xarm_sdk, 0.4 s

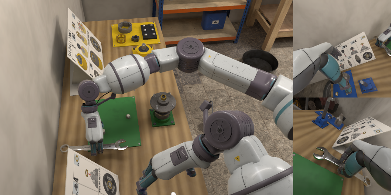R 869 -405 870, 5 4 -100, 18 98 5, 19, tips 22 38 153, 29 78 154, 6 77 154. L 706 -56 1178, 0 0 -100, -100 0 0, 119, tips 21 14 152, 30 -130 154, 6 -130 154. Base. Camera 857 223 1876, -20 -62 -76, -96 30 1
right.set_servo_cartesian([868.8, -404.8, 870.2, 177.1, 2.1, 169.3])
right.set_gripper_position(138)
right.move_thumb(22.2, 37.7, 153.0)
right.move_index(29.5, 77.7, 154.3)
right.move_middle(6.3, 77.1, 154.2)
left.set_servo_cartesian([705.8, -56.2, 1178.0, 179.9, 0.0, -90.0])
left.set_gripper_position(850)
left.move_thumb(21.5, 13.6, 151.9)
left.move_index(29.9, -129.6, 153.6)
left.move_middle(5.8, -130.2, 154.5)
base.move(0.0, 0.0, 0.0)

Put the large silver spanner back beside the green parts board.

right.set_servo_cartesian([887.5, -388.8, 841.6, 177.1, 2.1, 169.8])
right.set_gripper_position(33)
right.move_thumb(22.2, 61.7, 145.0)
right.move_index(28.9, 61.7, 149.4)
right.move_middle(6.6, 67.1, 149.9)
left.set_servo_cartesian([705.5, -56.1, 1178.2, 179.9, 0.0, -90.0])
base.move(-0.1, 0.0, 0.0)
